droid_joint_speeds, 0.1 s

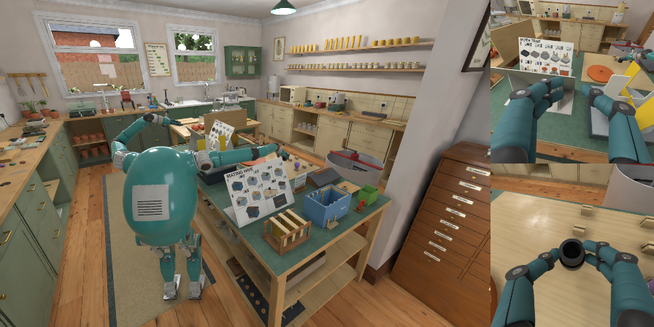R joints 52 90 -38 41 92 -29 100, 553 -855 83, 61 -50 -62, -64 -77 -1, 34, tips 0 -26 145, 12 24 146, -12 26 146. L joints 99 58 -29 117 -107 64 -60, 537 -1 389, 57 -74 -36, -79 -61 0, 25, tips 0 21 146, 12 -20 147, -12 -20 147. Torso joints 392. Base. Camera -1069 -433 792, 90 -4 -43, -5 -100 -1

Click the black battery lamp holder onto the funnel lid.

[0.07, 0.08, 0.04, 0.01, -0.01, -0.13, -0.02, 0.85, 0.000, 0.015, -0.005, 0.000, -0.011, -0.001, 0.000, -0.010, 0.000, 0.00, -0.01, 0.00, 0.00, 0.00, 0.00, 0.00, 0.81, 0.000, 0.000, 0.000, 0.000, 0.000, 0.000, 0.000, 0.000, 0.000, 0.000, 0.000, 0.000, 0.00]
